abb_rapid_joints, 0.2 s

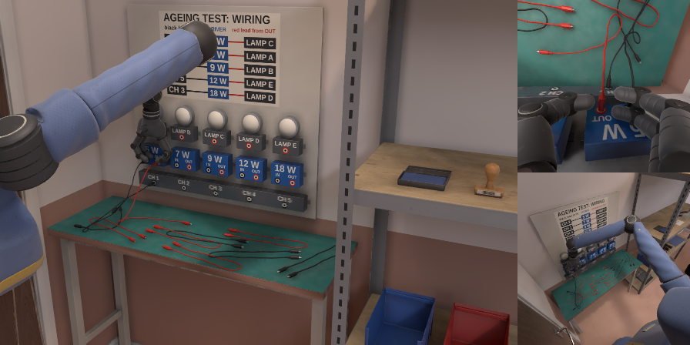R joints 112 16 -117 87 -61 17 74, 882 25 207, 12 12 -99, 1 99 12, 26, tips 0 -25 159, 15 24 160, -15 23 160. Torso joints 686. Base. Camera -707 -1167 817, 86 41 -32, 43 -90 0
MoveAbsJ [111.7,15.7,-117.0,87.1,-61.0,17.2,74.3], vmax, fine, tool0;
g_MoveTo 25.5;
Set_thumb [0.0,-24.6,158.7];
Set_index [15.2,24.1,160.0];
Set_middle [-15.2,22.7,159.9];
Set_torso [685.9];
Set_base [0.0,0.0,0.0];

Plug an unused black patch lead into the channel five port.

MoveAbsJ [114.3,18.1,-116.8,91.1,-62.4,14.8,75.3], vmax, fine, tool0;
g_MoveTo 25.1;
Set_thumb [0.0,-25.1,159.1];
Set_index [15.2,23.9,160.0];
Set_middle [-15.2,23.5,160.1];
Set_base [-0.3,-0.1,0.0];
